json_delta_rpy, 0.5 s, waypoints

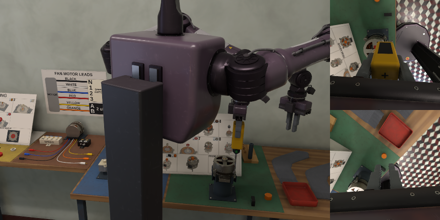R 566 -245 1118, 0 0 -100, -30 -95 0, 15. L 400 -89 1116, 0 0 -100, -94 -34 0, 43. Base. Camera -643 -502 1606, 75 56 -35, 60 -80 0

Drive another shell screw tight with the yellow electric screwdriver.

{"right": {"position": {"x": 0.5, "y": -0.1, "z": -0.2}}, "left": {"position": {"x": -0.2, "y": 1.0, "z": 0.2}, "rotation": {"roll": 0.6, "pitch": 0.2, "yaw": 6.4}, "grip": 0.29}, "base": {"forward": 0.1, "left": 0.0, "turn_left": 0.0}}
